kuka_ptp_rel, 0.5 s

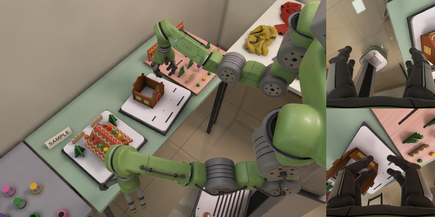R joints 5 6 67 38 124 142 -96, 568 -239 107, 0 -1 -100, -81 -58 1, 30, tips 18 -23 146, 18 23 147, -18 23 146, -18 -22 147. L joints 20 -19 88 48 111 159 -132, 460 337 135, 0 0 -100, 74 -67 0, 126, tips 18 74 147, 18 -74 147, -18 -74 147, -18 74 147. Torso joints 725. Base. Camera 236 586 1100, 21 -52 -83, -92 -38 0

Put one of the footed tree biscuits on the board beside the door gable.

R: PTP_REL {A1 9.36, A2 -6.12, A3 -0.93, A4 9.29, A5 -3.08, A6 4.74, A7 22.71}
R: GRIP(30.2)
L: PTP_REL {A1 -0.01, A2 0.08, A3 -0.06, A4 -0.03, A5 0.01, A6 -0.01, A7 0.02}
